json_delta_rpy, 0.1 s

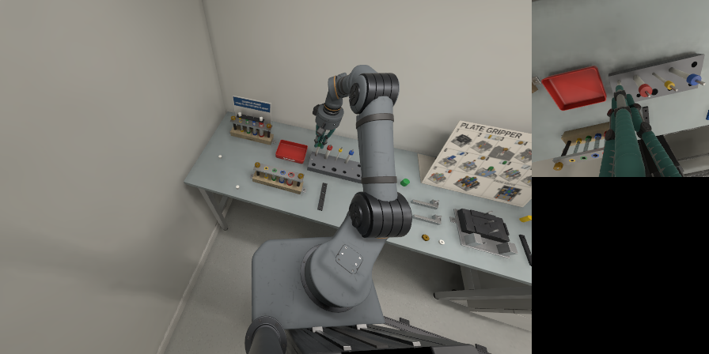R 633 -118 115, 0 0 -100, 18 -98 0, 17. Camera 10 165 825, 54 -2 -84, -5 -100 0

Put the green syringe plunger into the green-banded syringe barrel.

{"arm": {"position": {"x": -0.4, "y": 1.0, "z": 8.5}, "grip": 0.07}}
